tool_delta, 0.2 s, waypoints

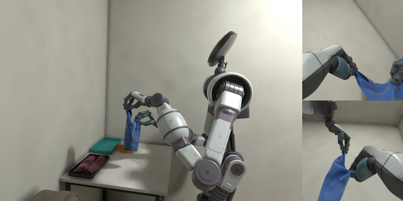R -74 349 1379, -89 22 -40, -19 -97 -12, 0, tips 19 48 152, 28 65 155, 6 64 154. L -132 235 1271, -62 68 39, 57 73 -38, 0, tips 19 -54 152, 34 -60 154, 5 -59 154. Base. Camera 704, 1 14 99, 100 -6 0

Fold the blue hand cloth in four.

R497498502500499500500t505521492i501484493m501493497 L500500500t505480491i495515493m501506496 B500500500
